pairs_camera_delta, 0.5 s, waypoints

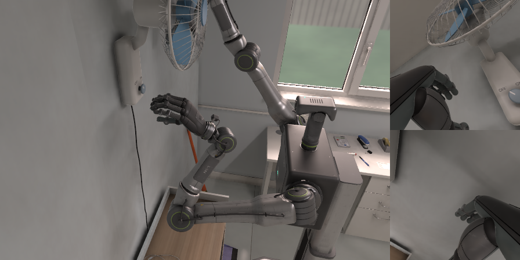R -53 -395 1273, -1 83 55, -98 -12 18, 114, tips 18 -13 147, 25 124 148, 5 125 149, -15 125 145, -33 123 122. L -121 -65 958, -98 -3 19, 12 69 71, 60, tips 18 -17 148, 25 -95 149, 5 -94 149, -15 -96 145, -33 -98 130. Camera 2179, 1 -83 -55

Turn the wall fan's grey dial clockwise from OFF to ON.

R: position x=+1 y=-1 z=+2 rotation rx=-0.1 ry=-0.1 rz=+0.1 | L: position x=+12 y=-74 z=+116 rotation rx=-11.8 ry=-2.2 rz=+7.6 grip=-1 thumb thumb_x=+0 thumb_y=-1 thumb_z=+0 index index_x=+0 index_y=+1 index_z=-1 middle middle_x=+0 middle_y=+0 middle_z=+0 ring ring_x=+0 ring_y=+0 ring_z=+0 little little_x=+0 little_y=+0 little_z=+0
